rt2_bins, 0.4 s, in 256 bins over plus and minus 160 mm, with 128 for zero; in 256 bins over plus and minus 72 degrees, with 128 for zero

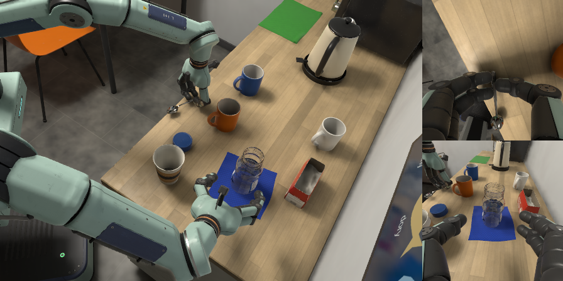R 769 -306 161, 56 67 -50, 77 -64 1, 100, tips 0 -62 176, 15 61 178, -15 61 178. L 749 140 17, -2 3 -100, 45 -89 -4, 1, tips 0 15 159, 15 -9 161, -15 -9 160. Camera 547 -678 941, 20 55 -81, 97 -20 11

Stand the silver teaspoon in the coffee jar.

0 128 128 128 128 128 128 88 128 128 128 128 128 128 128 128 128 133 110 188 117 123 114 255 128 128 128 128 128 128 128 128 128
